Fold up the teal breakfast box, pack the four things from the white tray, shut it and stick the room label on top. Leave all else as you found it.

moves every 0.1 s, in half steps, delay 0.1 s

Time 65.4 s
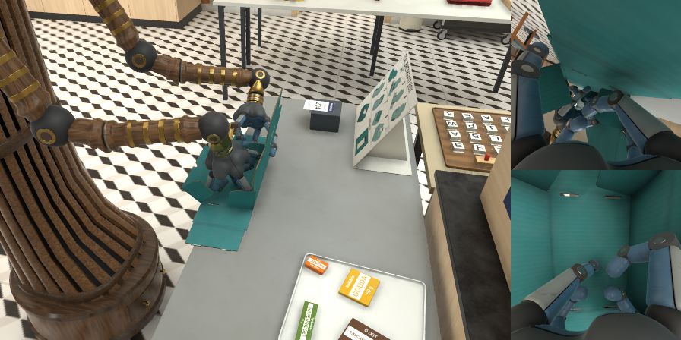C537 R486704504517592535558519421012t500502677i534500632m500534632r466500632e369639479 L492701539486558419544576547000t500479649i615500677m500465632r404498680e399637590

Lr498492499
Rt500486506 Lr494496498
Rt500486507 L500496494502502494500r491501498
L499494487500500492500r491504498
Rt500486507 L498494483500496492500r492506498
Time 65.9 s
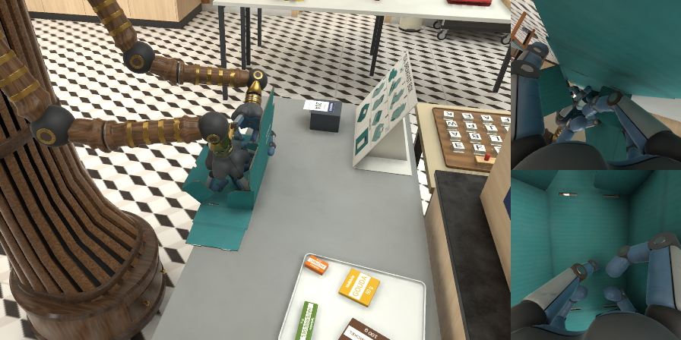C537 R486704503517592535558519421013t500501678i534500632m500534632r466500632e369639479 L492701539487557419544577547000t500480650i615500677m500465632r399499678e398637590

L495494482502490494500r496504500
Rt500485507 L493492481503486497500r502498501
Rt500484507 L493488481503486505500r509491503
L492484483503490513500r514487503
Rt500483507 L496480484504494516500r514486503
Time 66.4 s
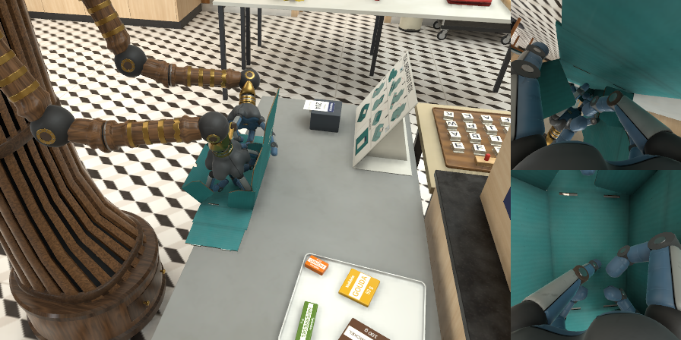C537 R486704503517592535558519421013t500501678i534500632m500534632r466500632e369639479 L491699535496556418534578552000t500480650i615501677m500465632r398505679e391640590

L498478485504498518500i498497500r512486501
L495478486504500518500i497494500r508487500
Rt500485508 L497480489505500514500i496491500r502489499
Rt500487507 L499482489506502510500i495490501r496493498
Rt500486507 L499484489505504505500i495491502r491498498
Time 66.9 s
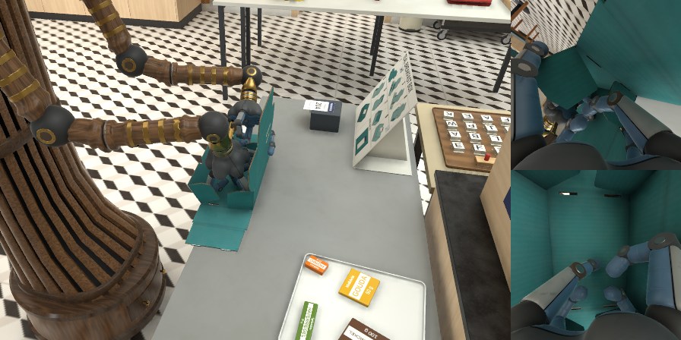C537 R486704503517592535558519421013t500501678i534500632m500534632r466500632e369639479 L490695534490556418518582554000t500480650i614499676m500465632r405495679e394639589

Rt500484508 Li496495503r488502498
L500492494
Rt500483508
hold
Rt500483508 Li496504500r511499502
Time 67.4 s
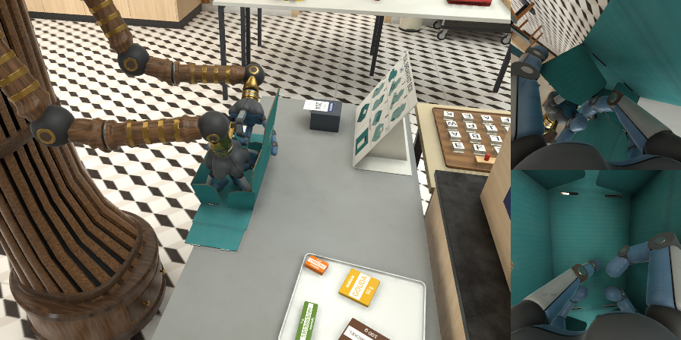C537 R486704503517592535558519421013t500502678i534500632m500534632r466500632e369639479 L490694534488556418516582554000t500480650i613496678m500465632r393501677e395639589

Rt500482508 Li492504502r519498504
Li493503502r516497504
Li497499501r504495502
L500496494503502497500i499498500r498493500
Lr496493499
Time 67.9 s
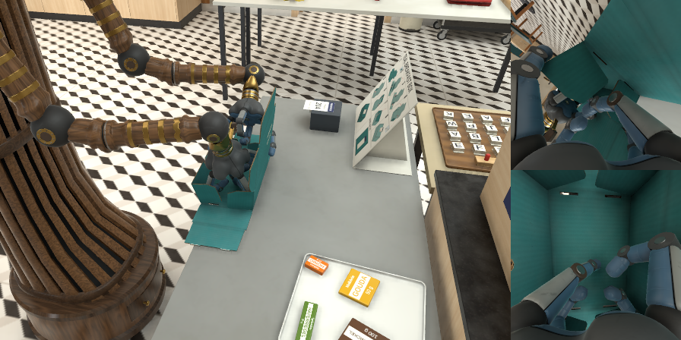C537 R486704503517592535558519421013t500501678i534500632m500534632r466500632e369639479 L490694534488556418515582555000t500480650i609500678m500465632r403504680e395639589

Rt500483508 Li500499499r496494499
hold
L500494494
hold
hold
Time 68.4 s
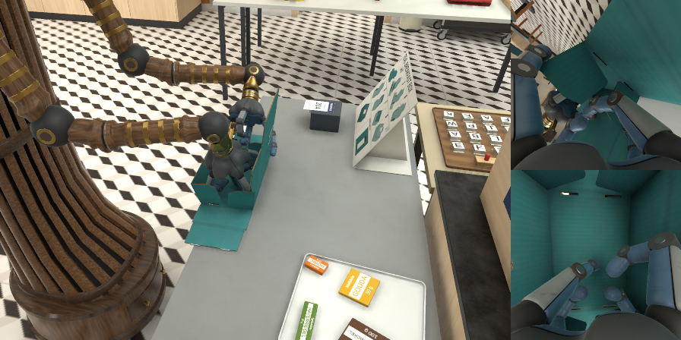C537 R486704503517592535558519421013t500501678i534500632m500534632r466500632e369639479 L490694534488556418515582555000t500480650i610501677m500465632r398503679e395639589

L500494494503504497500
R490516506499500502500 L502494494502504499500
R489488503495500503500
R485452500489498503500 L501496496504504499500
R483418487482496499500t500495503 L501498498504502501500i497500501r504499501
R473404470476492496500t500511496 L499498502i496502501r508501502
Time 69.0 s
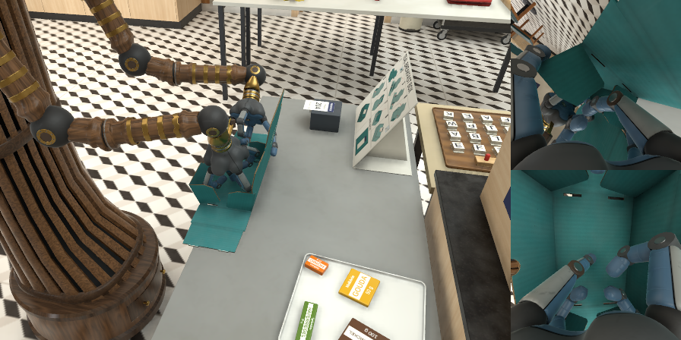C537 R484697503516594529559515420030t500485685i534500632m500534632r466500632e368639479 L490694533486557419515582555000t500480650i611500676m500465632r397498678e396638588

R458414449474486489500t500514494 L499498502501502502500r511501502
R448428432474480482500t500512494 Li496502501r512500503
R437452419472474480500t500505497 L500498500501500502500i495501501r511500502
R432472413471472478500t500502499 L500500500501500502500r510500502
R427490412469472475500 L500500500501500502500
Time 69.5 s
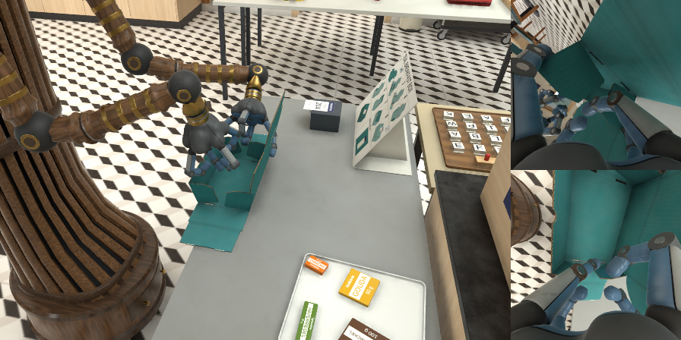C537 R471678485528595510572486432015t500499679i534500632m500534632r466500632e349645478 L491693533484557419513582556000t500480650i609502676m500465632r405499680e399637588

R424504415466470472500 L500498500
R421520423464468472500 L500498500501500502500
R423532432464470474500
R431540442467474477500
R442540455470480480500
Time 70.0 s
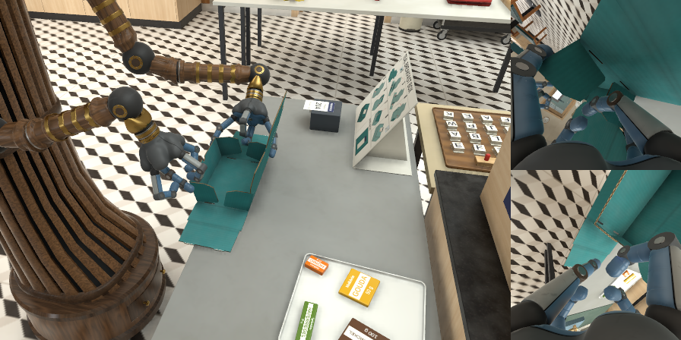C537 R452682464550586493579451464014t500500679i534500632m500534632r466500632e312646482 L491693533483557420512582556000t500480650i608502676m500465632r406499680e400637588

R464524472481488487500
R486508490
hold
hold
Li489498503r506501499
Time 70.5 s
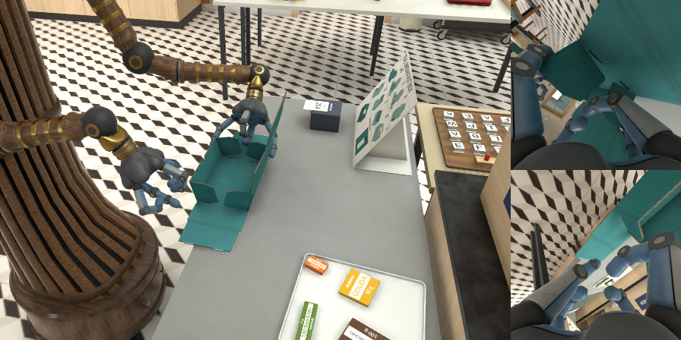C537 R446687459558581488577441476014t500500679i534500632m500534632r466500632e303644482 L491694533483557420512582556000t500480650i608502676m500465632r406499681e400636588

Li480497505r510502500
hold
Li486499503r510500501
Lt500500497i493501502r511499502
Lt500501498i496501501
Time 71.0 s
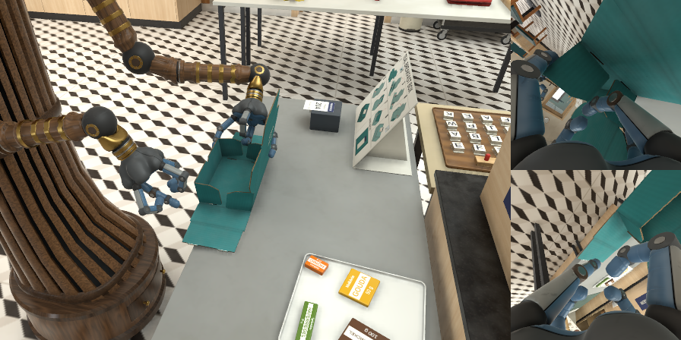C537 R446687459558581488577441476014t500500679i534500632m500534632r466500632e303644482 L491694533483557420512582556000t500480650i597500679m500465632r408500680e400636588

Lt500503499i496501501r511499502
hold
hold
hold
hold
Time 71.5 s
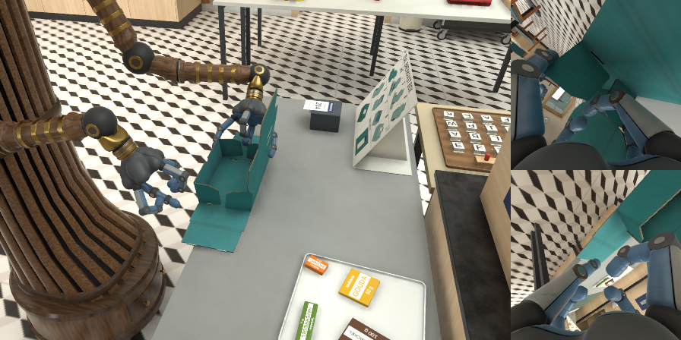C537 R446687459558581488577441476014t500500679i534500632m500534632r466500632e303644482 L491694533483558420512582556000t500482648i598502679m500465632r410499680e400637588

hold
L498496501
hold
L498498499
hold
R496506499
R485536496495498495500 L498500501
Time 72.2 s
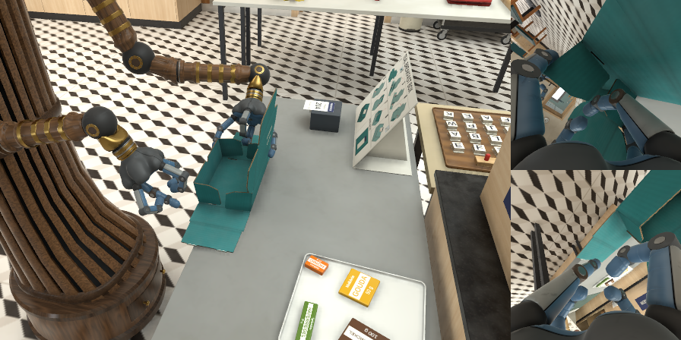C537 R446687459558581488577441476014t500500679i534500632m500534632r466500632e303644482 L491694533483558420512582556000t500482649i598502679m500465632r410499680e400637588

R474570491491496489500 L496502501499500498500
R474588481489494487500 L496502501
R483590471486494490500 L496502501499500498500
R510576461485496494500 L498502501499500498500
R538558459486500498500 L498504501499500498500
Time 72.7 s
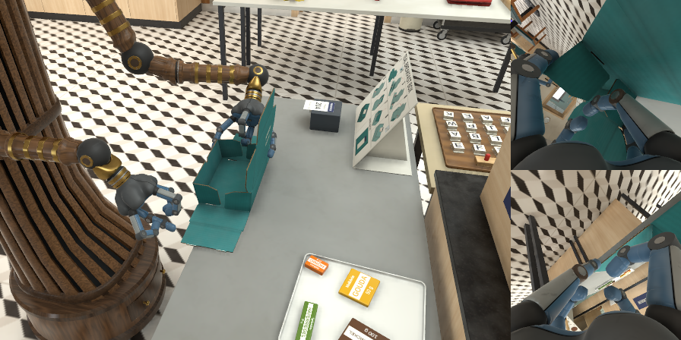C537 R443709452564574482573433486014t500500679i534500632m500534632r466500632e296642483 L490694534484557419514582555000t500482649i598502679m500465632r410499680e399637588

R551532466 L500504500499502498500
R551502479 L498502501499500498500
R532460488
R514426493502500499500 Lt500495498
R520404501506500500500 Lt500492494
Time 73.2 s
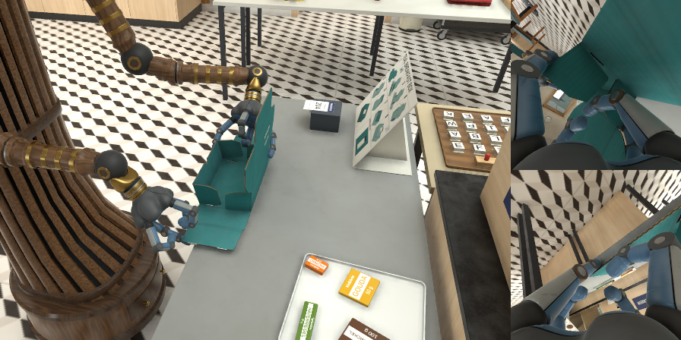C537 R454705446564574480573433488015t500500679i534500632m500534632r466500632e306645481 L491695534485557419515582555000t500482648i598500679m500465632r410498680e398637588

R540396513508500500500 Lt500490491
R560398531510500501500 L498500499500502500500t500496497
R567406549511500505500t500501499 Lt500502503i494502501r509500501
R566414572510500509500 Lt500503504
R559428589511500511500 L496500499
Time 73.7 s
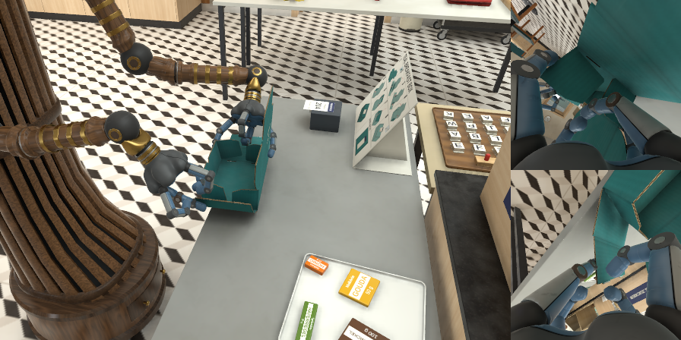C537 R468679456562577486575437482015t500500679i534500632m500534632r466500632e324647479 L491695534486556419515583555000t500477647i598500679m500465632r410499680e398637588

R547448596513498514500
R533468598513498514500
R525486590509498511500 Lt500502500i496500501
R520498572504498507500 Lt500504501r513495502
R514506554502500507500 Lt500508503i495498501
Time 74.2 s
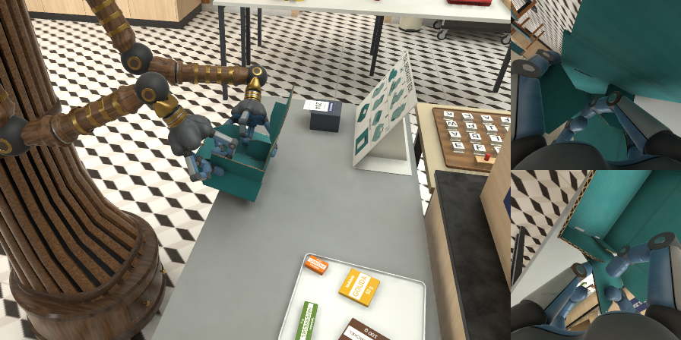C537 R477672478553584493582447478014t500501678i534500632m500534632r466500632e340646479 L491695535486555418513583554000t500478647i595502680m500465632r407502679e398637589

R512508549502500507500 Lt500509504i493497501
R511512544502500507500 Lt500507502r513494503
R509516542502500507500t500497502 Lt500501498i488498502r515494503
R511524542504500509500
R512532541503498511500t500494503 Lt500491499
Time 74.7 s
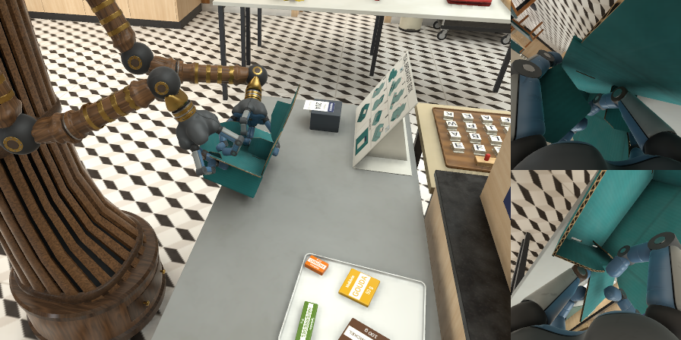C537 R478675485547588495585453476009t500505676i534500632m500534632r466500632e346645480 L492695537488555417511583554000t500485647i590503680m500465632r398509676e398637589

R512534539499498512500t500492504 Lt500490498
R513536537495500511500t500492505 Lt500495501
R510538534492500512500t500491505 Lt500499500
R508536533493500511500t500491506 Lt500502503
R508522531494500507500t500491505 Lt500503501
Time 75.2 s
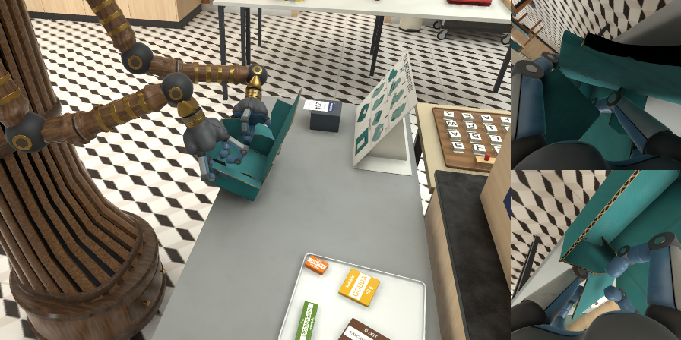C537 R479684487539592494590461479013t500502678i534500632m500534632r465499632e351644480 L493695537488555417511584553000t500478647i587504681m500465632r396509675e398637589

hold
Rt500493503r501501499 Lt500501502
Rr501502499 Lt500499500
R508504523t500494503 L483502472t500499497
R505502514 L487502480t500500496
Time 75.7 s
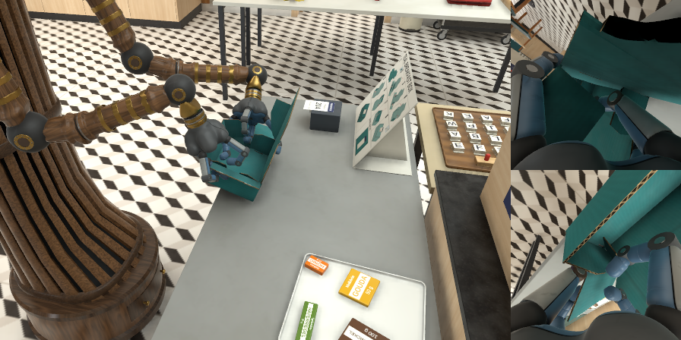C537 R479685487538592493590462480016t500499679i534500632m500534632r465499632e351644481 L493695537489554417512584553000t500479648i587504681m500465632r396509675e398637589

R500500500t500496502r502502499 L491500487t500500499
R496502491 L494498490
R496504484 L495496495t500501504
R493508479t500499500 L497496497t500502502i494499501r521496505
R490510475t500502499 Lt500503501r520499505
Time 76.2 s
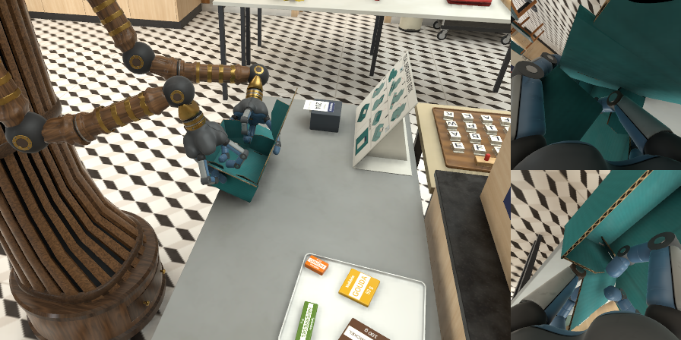C537 R477686484537592492590462480020t500494682i534500632m500534632r467501632e350645480 L493695537486556418513583554000t500478647i588502681m500465632r399502677e399637589

R488514476r499499500 Lt500504500i493498501r520500505
R487516478 Lt500505501i494497501r519501504
R485520477t500503499i498499500 Lt500505501i494496501
R485524479t500504498
R486526482t500505498i496498500
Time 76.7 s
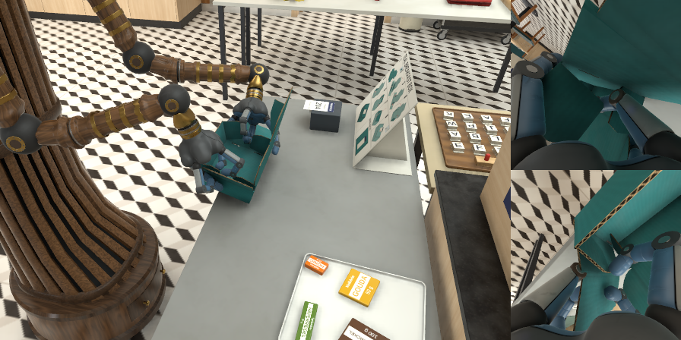C537 R474690479537592492590462480018t500497680i540502633m500534632r466500632e346645480 L492695537486557419516582555000t500481644i590503681m500465632r401500677e399637589

R486526482t500505498i495497499
R481522480t500504498i495496499
R470514480i493495499
R460502481t500505497i490495497
R447492481t500501499i488494496
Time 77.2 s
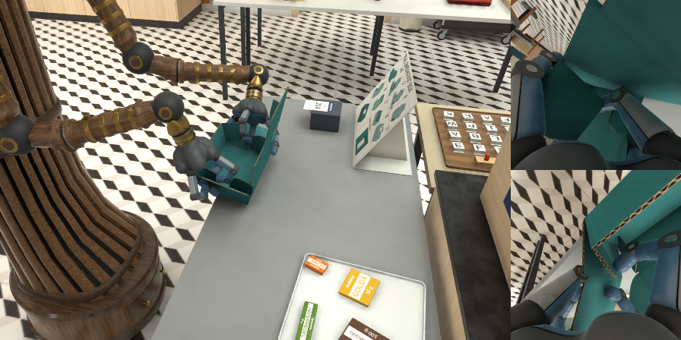C537 R469692477537593492590462479013t500502678i544503636m500534632r466500632e340646479 L492695536486557419518582555000t500482644i593502681m500465632r404498678e399637589

R436484483i487494495 Lt500496503i488497501
R434474492t500499500i490496495 Lt500494501r506499501
R435468497t500498501i490498495 Lt500491499i490501501r504497500
R442464501 Lt500495499i494499501r504501500
R453456504i494500496 Lt500500501i493499501
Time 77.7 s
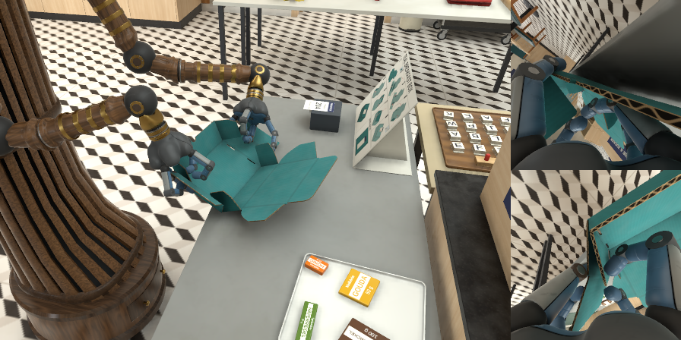C537 R452685474537592491590462479016t500498680i533498633m500534632r466500632e325647480 L492695537485557419515582555000t500475647i582500682m500465632r416500680e400636589

R467452506 Lt500505502i491498500
R484468504i494500495 Lt500510505i490499500
Rt500505497 Lt500512507i490499500
Ri493499493 Lt500512507
R496498499t500505497 Lt500511505
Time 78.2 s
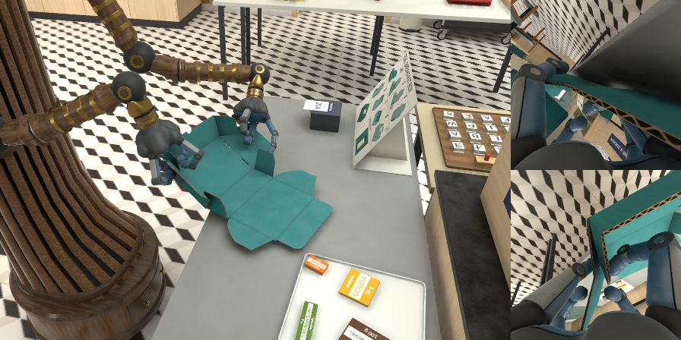C537 R448679475536593490590462479017t500498680i535500633m500534632r466500632e324647480 L492694537485557419516582555000t500485651i576499681m500465632r418503680e400636589

Rt500505497
hold
Rt500505497i494499494
hold
Ri494499494
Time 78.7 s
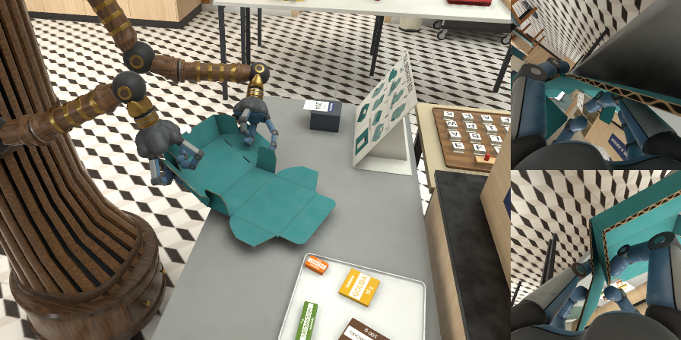C537 R448679475536593490590463479015t500500678i535500632m500534632r466500632e324647480 L492694537485557419517582555005t500489652i576499681m500465632r418503680e400637589

Rt500505498
R504498499502496499500 L499504504497496503500
R513498497502492499500 L500504506497492503500
R521496493502488499500i493498494 L499504510499488504500
R527496491502486499500t500503498 L499502512499486504500
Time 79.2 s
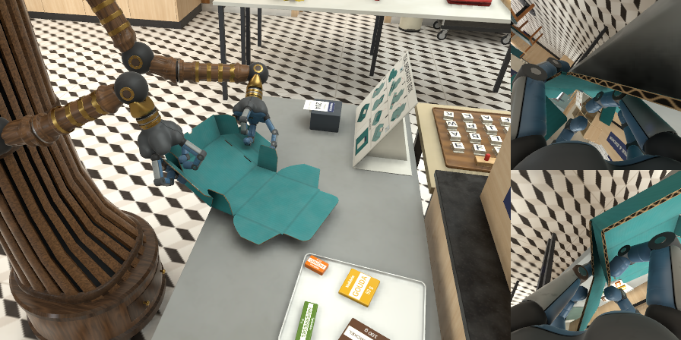C537 R451679474536593491591463482013t500501678i535501632m500534632r466500632e327647480 L493694538489557419515582556004t500489652i576500681m500465632r418503680e398638589

R533498492504484499500 L498502514497484503500
R538496492505480497500t500502499 L498504514497482503500
R540496490503480497500 L498504514497482503500
R542496491502480499500 L499502512497482503500
R541498493502480499500t500501499 L499502512497480503500
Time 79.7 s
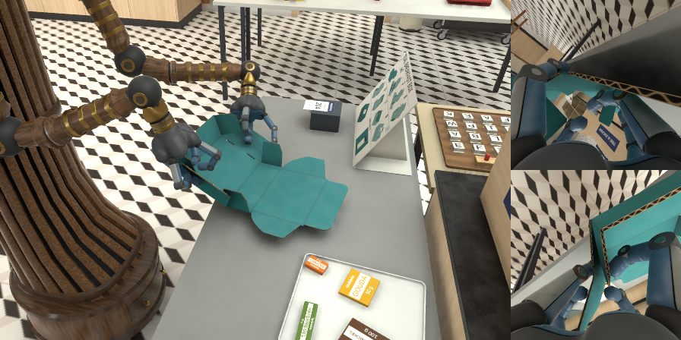C537 R462679472537593497593463496013t500501679i535500632m500534632r466500632e338646479 L494694541501557418506582557006t500491653i575498682m500465632r418503680e390641591

R541498493502480499500 L497504512497480503500
R539496494504482499500 L497502512497482503500
R535496495504484499500 L497502510497484503500
R528498497503486497500 L496502507497486503500
R521496498503488497500t500501499 L496502505498490501500
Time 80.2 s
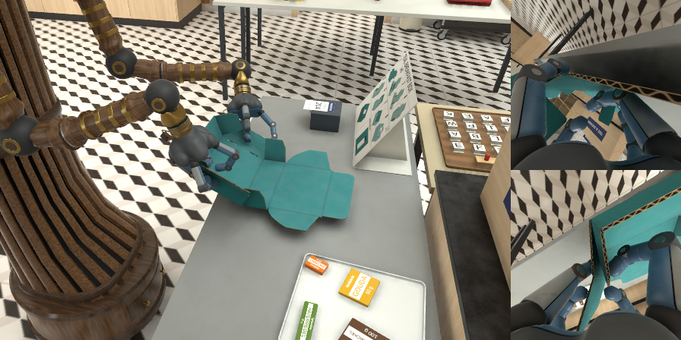C537 R473679470537593502592463510014t500500678i535500632m500534632r466500632e348645477 L495694543513558419497582558006t500490653i575499682m500465632r418503680e382643593

R511496499502490499500 L495502505498494501500
R502498499i493498495 L495504503
R498498499504498499500
Rt500503499
Ri493499495
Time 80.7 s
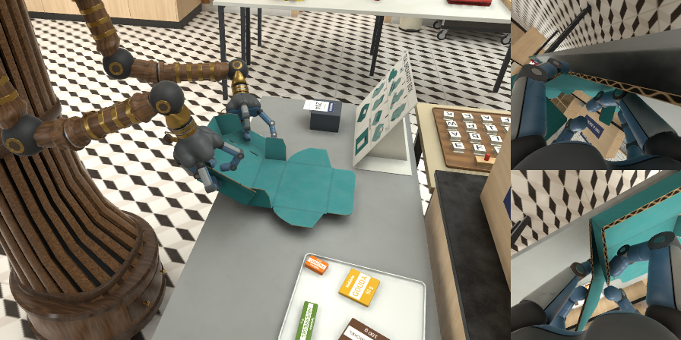C537 R475678470537593504592463512015t500499679i535500632m500534632r466500632e350645477 L494694544515558420496581558005t500490652i575499682m500465632r418503680e380644593

L490500508
L479494515495498503500
L471488523
L464482532
Rt500505497 L471476544t500500501
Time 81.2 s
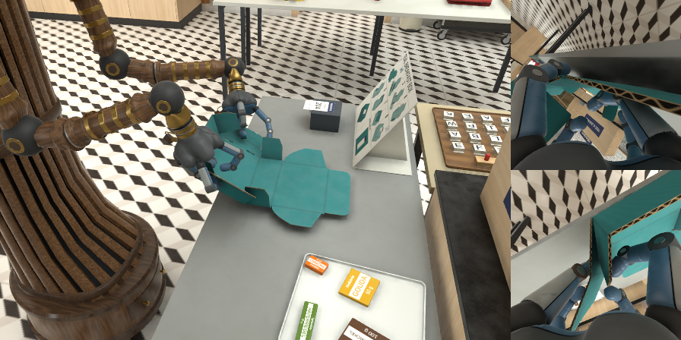C537 R475678471537593504592463512017t500497680i534500631m500534632r466500632e350645477 L489691548516557419495582557007t500492654i573498682m500465632r418503680e374645595

Rt500506497 L483474555t500497498
Rt500506496 L504464568t500496497
Ri497498498 L525452575t500495497
Rt500506496 L546438568i499500500
Ri498498499 L561432552t500496497
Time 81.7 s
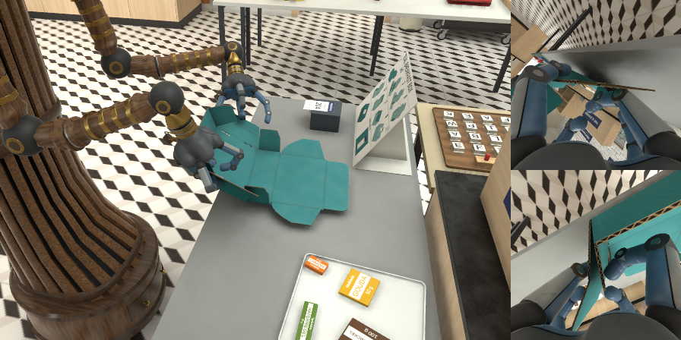C537 R475678470537593505592463512015t500500679i531500628m500534632r466500632e350644477 L493680566516556419495583556002t500487651i571497682m500465632r418503680e381643596

Ri498498500 L542440520512488508500t500496497i499500500
L504454486529468516500
Ri499499501 L476460467537456518500
Rt500505498i500500502 L471462461538454519500t500498498
Rt500504498i501500502 L475466464537458518500t500497497
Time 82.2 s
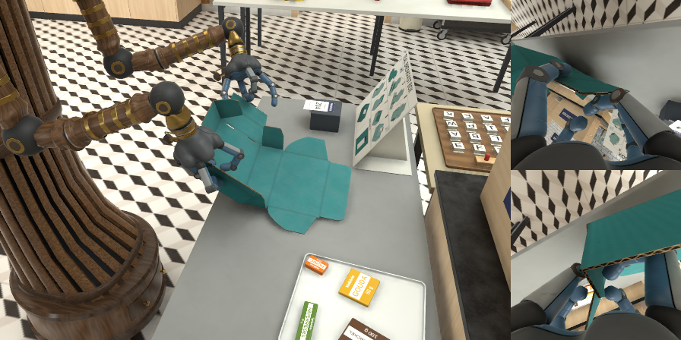C537 R475678470537593505592462512012t500502677i529499629m500534632r466500632e349645477 L495668565527577442466564569000t500483648i571498682m500465632r418503680e377644594

Rt500502499i501500502 L482472468531462517500i500499500
Ri505501502 L489482478520474510500t500499499
Rt500499501i503501501 Lt500500501i501498500
Rt500498501i503501501
Ri503501501
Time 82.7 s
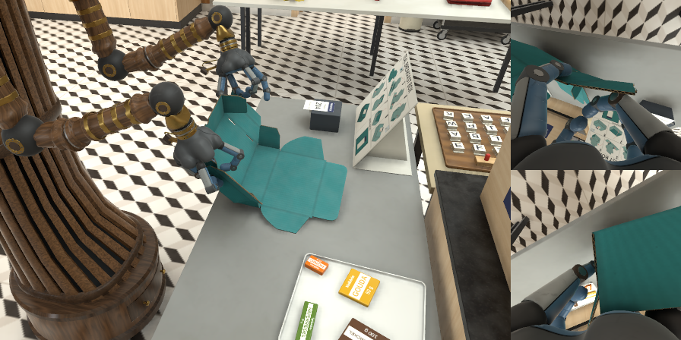C537 R475678470537593505592462512012t500502678i533500631m500534632r466500632e350645477 L493665561530587460449550570000t500481647i571498682m500465632r418503680e376645592

Rt500498501
Ri502500501
hold
Ri499500500
hold
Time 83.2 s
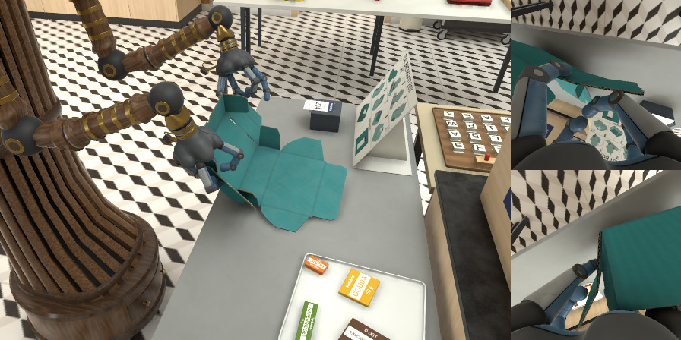C537 R475678470537593505592462513014t500500679i535500632m500534632r466500632e349645477 L493665561530587460449550570000t500480647i571498682m500465632r418503680e376645592

R498500501499500498500 L498502499499500498500
R496502501497500495500 L498508501497500495500
R493504502496500493500 L496514501496502491500
R493506502492502490500 L494518500495504488500
R493508502491502487500i500499500 L493522502494504484500
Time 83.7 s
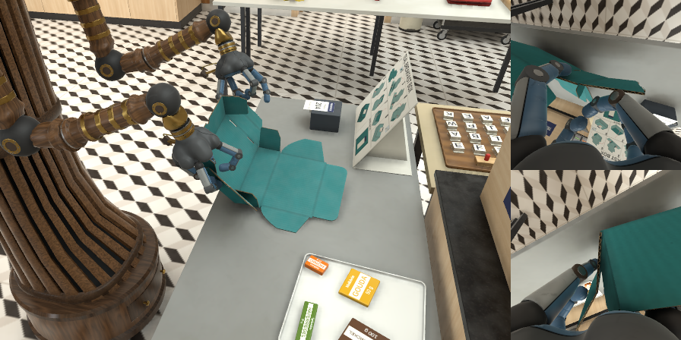C537 R474679470542591502590458513015t500500679i534501632m500534632r466500632e345645478 L493668561534584457454555570000t500480647i571498682m500465632r418503680e371645594

R491510502492500485500 L493526504493504481500
R489512503490500483500 L493530502493504479500
R489512503489502480500 L493534502494506478500
R491514504489502480500t500501499 L491536502492506477500t500499499
R491518504489500478500 L491538504490504475500
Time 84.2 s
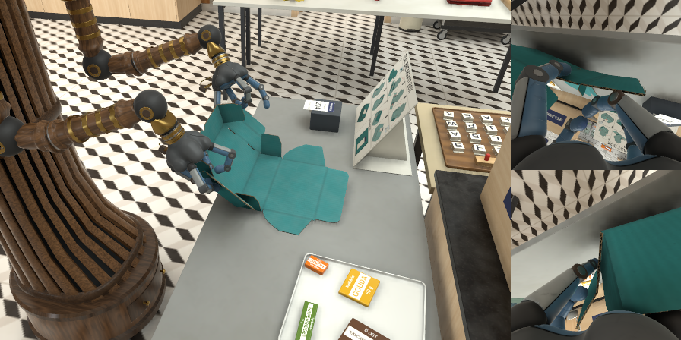C537 R473683471555583493583447517016t500499679i535500632m500534632r466500632e332647479 L492677562547573450469566568000t500481647i572498682m500465632r418503680e357647599

R488520505487500478500 L489540503491504473500
R486522505487500478500 L489540503493504471500e445496528
R488522505487500478500i499500499 L489540501493502471500
R489522503488500476500t500501499 L489542501491502473500
R489524503488498476500 L489540501493500473500
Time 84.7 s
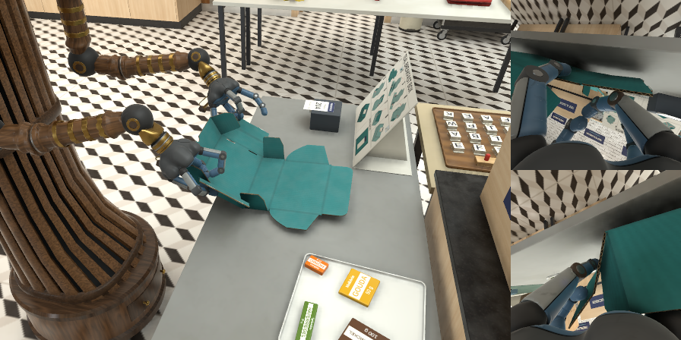C537 R471688472570569483571434524015t500500679i535500632m500534632r466500632e317646481 L490688562561556443490576564000t500480646i572497682m500465632r418503680e343646605

R489524503489498478500 L489538501495500474500
R489522503491500481500t500502499i498499500 L487536501494500476500
R491520502491498481500t500503499 L489534501494500476500
R491518502490498483500 L492532500496500478500
R492516500492498485500i499499500 L492526500496498482500
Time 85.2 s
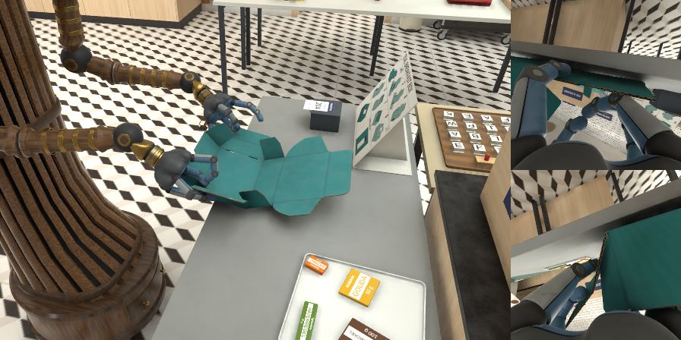C537 R469694472581554478558425532013t500501678i534500632m500534632r466500632e308645482 L488697562571538441508579560000t500479646i572497682m500465632r418503680e337645608

R493514502495498488500t500501500 L494522500495498486500
R495510503494498490500t500500501 L493518502497498489500
R496506501496500493500i499499499 L496512501498500491500
L498506501499500496500i499500500
Rt500497501 L498500499
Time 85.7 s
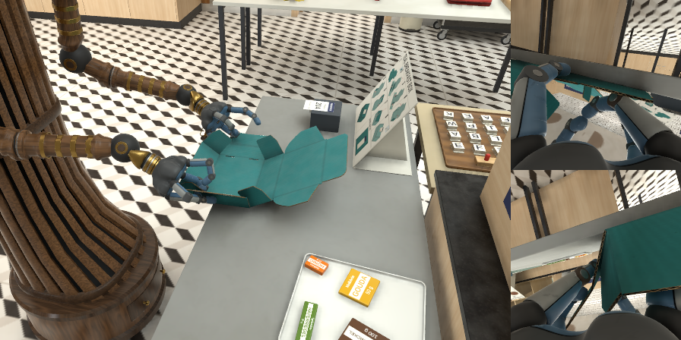C537 R469696473585546477552422535013t500501679i534500632m500534632r466500632e306645483 L488701563575530441515580559000t500479646i572497682m500465632r418503680e337645608

Rt500499500
Rr500500501
hold
Ri500500499
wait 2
R498500501 L499498498509500498500
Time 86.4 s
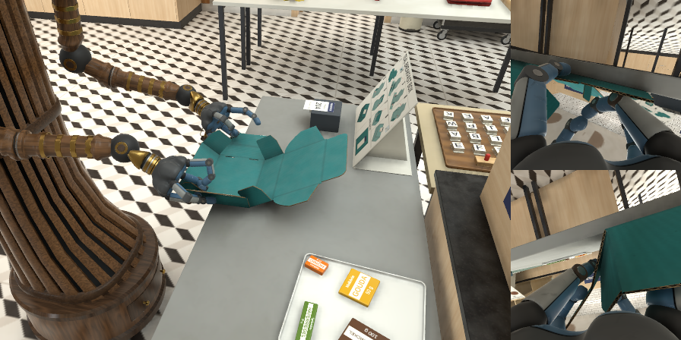C537 R469696473585546477552422535014t500500679i534499632m500534632r466500633e306645483 L487701563575530441514579559000t500479645i572498682m500465632r418503680e337645608

R498504501r500500499 L497498495518500496500
R498506499i500501500 L496500493522500496500
R498504499 L494502492524500494500
R498504499 L493500494522500494500
L488498497518500496500
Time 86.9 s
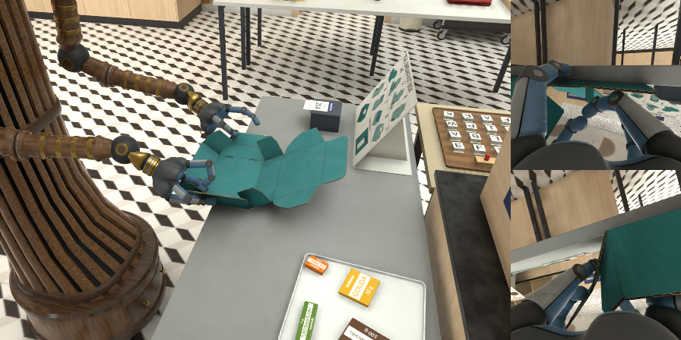C537 R469698473585546477552422535014t500500679i534500631m500534632r466500632e306645484 L487702561577538448518565574000t500480646i572497682m500465632r418503680e334644609

L482496499511500499500
L474498505
L464498509
L457498513
L454498517
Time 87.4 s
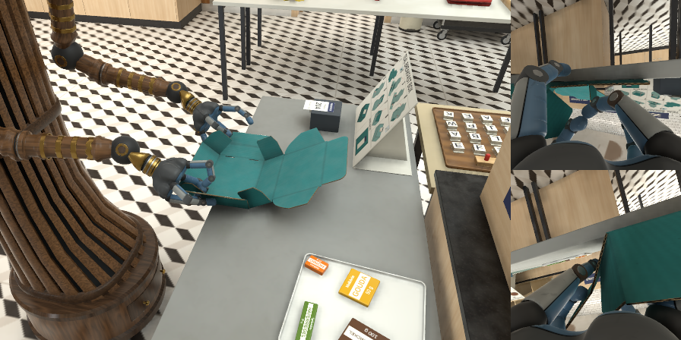C537 R469698473585546477552422535014t500500679i534500631m500534632r466500632e306645484 L479702563577540450518561577000t500480646i572497682m500465632r418503680e326642612

L458498518
L475496510
L491498502
hold
hold
